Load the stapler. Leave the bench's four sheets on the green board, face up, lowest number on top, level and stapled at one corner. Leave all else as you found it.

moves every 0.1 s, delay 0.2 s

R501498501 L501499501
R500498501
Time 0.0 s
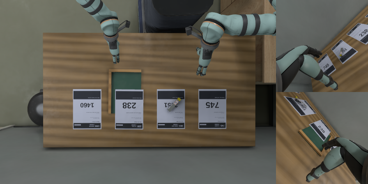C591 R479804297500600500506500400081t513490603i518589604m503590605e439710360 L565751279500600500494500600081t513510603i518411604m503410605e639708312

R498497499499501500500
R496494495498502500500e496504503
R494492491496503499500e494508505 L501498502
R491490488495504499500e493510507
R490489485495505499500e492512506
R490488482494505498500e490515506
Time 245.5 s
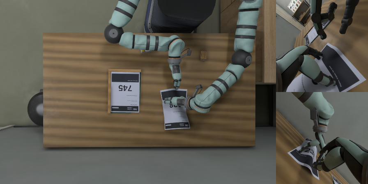C591 R552812257502579439503439421018t513518605i513561605m505537562e477787315 L553825237499600500600501503074t514504604i518415605m504420605e627792287

Lm500498500
Lm500501500
Lm500503500
hold
hold
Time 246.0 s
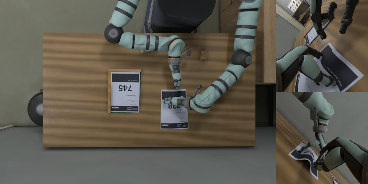C591 R552812257502579439502439421018t513518605i513561605m505537562e477787315 L553825237499600500600501503076t514504604i518416606m504415605e627792287

hold
hold
R501508495
R502517489
R503520487e507507498
R503519487499500500500e507505497
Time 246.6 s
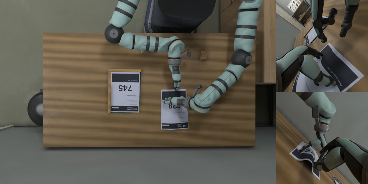C591 R553815255502579439502439421018t513518605i513561605m505537562e478788315 L553825237499600500600501503076t514504604i518416606m503416605e627792287

R502511487
R501504487
R500500487
R500499488
R500499492 L500496501
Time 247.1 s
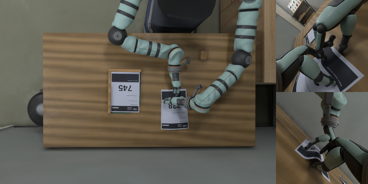C591 R554822247502579438502438421018t513518605i513561605m505537562e481790314 L553825237499600500600501503076t514504604i518416606m504416605e627792287

R500499497 L500491500
L500486498
L501483497
L501480495
R501498501 L501477494m500499500
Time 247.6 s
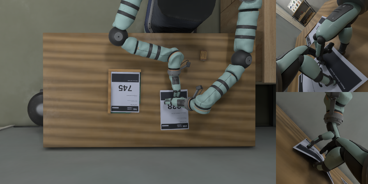C591 R554822244502579438502438421018t513518605i513561605m505537562e482790313 L553822236499600500600501503074t514503604i518416606m504418605e626790287

R501497501 L503474494
R500497501499500500500 L505478495
R500497501 L503488498
L501496501
hold
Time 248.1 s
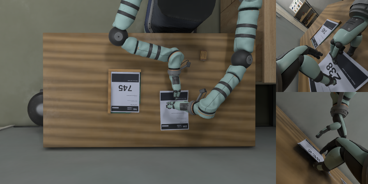C591 R554821244502578438502438422018t513518605i513561605m505537562e482790313 L554811232499600500600501503074t514503604i518415606m504417605e623782286

hold
R500494501498500500500 L520490501
R500489500495500500500 L538483501
R501486499494500500500 L540485502
R501485499494500500500 L531491502
R500485499494500500500 L517495501
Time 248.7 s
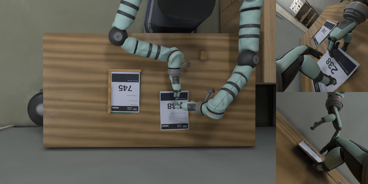C591 R554818243502575434502434425018t513518605i513561605m505537562e482790313 L564807232499600500600501503074t514503604i518415606m504417605e630782286

R499487499495500500500
R499492500497500500500
R499496501
L500498502
hold
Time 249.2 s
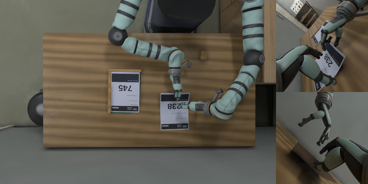C591 R554813242502570428502428430018t513518605i513561605m505537562e482789313 L571805232499600500600501503074t514503604i518415606m504417605e637782286

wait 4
L499499502
hold
hold
L500498501
Rt500506500i500495500 L507498501t499506499m500495500
L519498502t499508499i500497499m500494500
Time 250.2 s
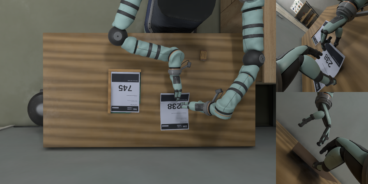C591 R554813242502570428502428430018t513518605i513561605m505537562e482789314 L570805232499600500600501503075t514503604i518414605m504417605e637782286

Ri500495500 L529498503
R501498501t500505500i500494500 L534498504500499500500
Rt500504500i500495500 L535499507500497500500m500499500
Rt500504500i500494500 L534499512500494500500
Rt500505500i500494500 L531499517500491500500
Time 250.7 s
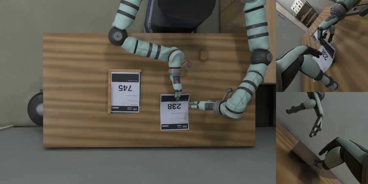C591 R554813242502570428502428430008t513525605i513554606m505537562e482789314 L584805233499600500600501505081t513511603i518412605m503411605e646783288

Rt500505500i501494500 L528499521501488500500
Rt500505500i501494500 L526500525501486500500
Rt500505500i501494499 L524500527501485500500
Rt500505500i501493499 L522500527501485500500
Rt500505500i501494498 L519500524501486500500
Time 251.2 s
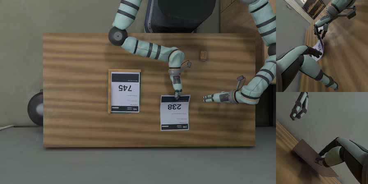C591 R554813242502570428502428430000t513531605i514546606m505537562e482789313 L600806244499600499597501526081t513511603i518412605m503411605e668786297

R499494499502500500500t500506499e501492498 L513499517501490500500
R499484495505500500500t500506499i500498499e502483496 L505499508
R499477491508500500500t500507498i500496498m500500499e503477495 L500498503500499500500
R499475490509500500500e504476495
R500473492508500500500m501500498e504477496
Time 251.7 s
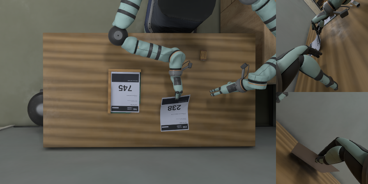C591 R554809240502573432503432427000t513533606i514543605m505537562e482786313 L607806252499600500591501542081t513511603i518412605m503411605e681783307

R500472493507500500500e505478497 L499498501
R500468494506500500500e505477498
R500460494504500500500e505474499
R496454495502500500500e502473501
R491450496e499474503
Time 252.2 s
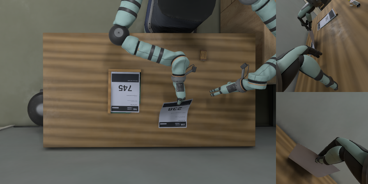C591 R554794235502582443503443418000t513533606i514542605m506537560e484772311 L607806252499600500590501543081t513511603i518412605m503411605e681783307

R481455496e493479506
R468467497500501499500e484486510
R458478498e476492514
R454487498500501500500e473497516
R453490498e474499517
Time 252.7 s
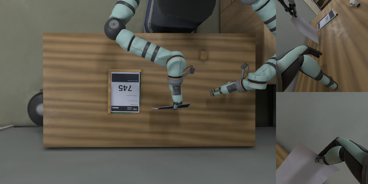C591 R544772233502583444502444417000t513533606i514542605m506537560e480760314 L607806252499600500590501543081t513511603i518412605m503411605e681783307

R453490498500502500500e475500518
R453490499e478498518
R453491499
R453490498500501500500
R453490498500502500500
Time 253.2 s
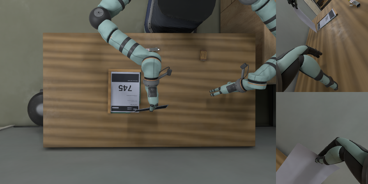C591 R518767231500583444500444417000t513533606i514542605m506537560e465758325 L607806252499600500590501543081t513511603i518412605m503411605e681783307

R457491498
R464493499
R475494500499501501500
R489496501
R499498501500501500500
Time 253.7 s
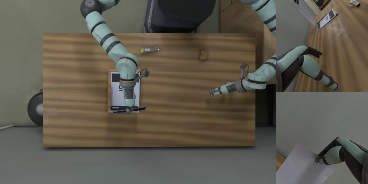C591 R496763229499583444499444417000t513533606i514542605m506537560e456757334 L607806252499600500590501543081t513511603i518412605m503411605e681783307

hold
hold
hold
hold
R500498503500500495500
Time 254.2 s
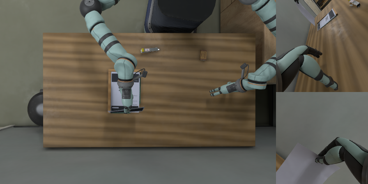C591 R494763229499583444498444417000t513533606i514542605m506537560e456757335 L607806252499600500590501543081t513511603i518412605m503411605e681783307

R500498505500500491500
R500499506500501490500
R501499505500501490500
R501498504
R500498502500500498500
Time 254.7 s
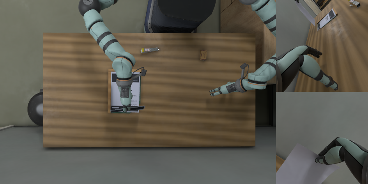C591 R495763231508582444490445417000t513533606i514542605m506537560e455758336 L607806252499600500590501543081t513511603i518412605m503411605e681783307

hold
R500499501
hold
hold
hold
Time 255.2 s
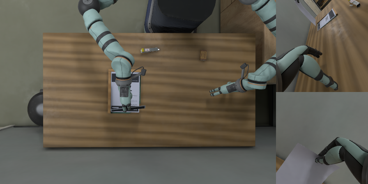C591 R495763231511582444488445417000t513533606i514542605m506537560e454759336 L607806252499600500590501543081t513511603i518412605m503411605e681783307

hold
hold
R500511505
R500524509e495508504
R500531512e493509507
R500534515e492513508
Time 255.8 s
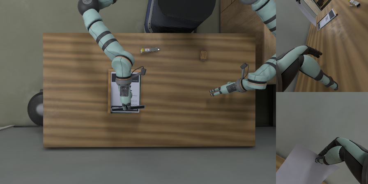C591 R495767232511582444488445417000t513533606i514543605m506537560e453759337 L607806252499600500590501543081t513511603i518412605m503411605e681783307

R501535519499500500500
R501534522
R500532526498500500500
R500531528497500500500
R500531528497500500500
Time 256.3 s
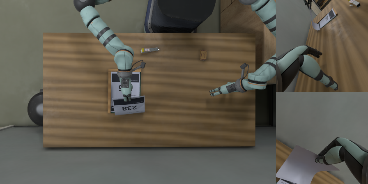C591 R495786241511581443488444418000t513533606i514543605m506537560e448766344 L607806252499600500590501543081t513511603i518412605m503411605e681783307

R500530527497500500500
R501527524497500500500
R501524521496500500500
R500523519495500500500e497514510
R500522518495500500500
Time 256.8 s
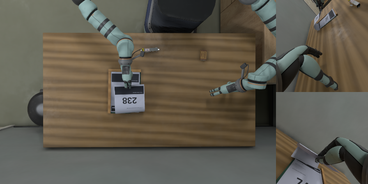C591 R495803255511577437488438422000t513533606i514543605m506537560e442775354 L607806252499600500590501543081t513511603i518412605m503411605e681783307

R501520516496500500500
R501517514496500500500
R500509509
R500502503
hold
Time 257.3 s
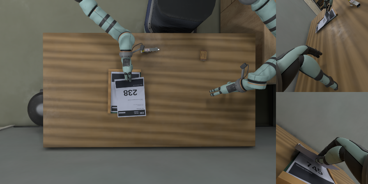C591 R495814263511572431488432428000t513533606i514543605m506537560e440783361 L607806252499600500590501543081t513511603i518412605m503411605e681783307

hold
R500500502
R500502504t500502499i500501500
R500503505t500492500i499511501m500500501
R500502505t500486499i498519501m499500502
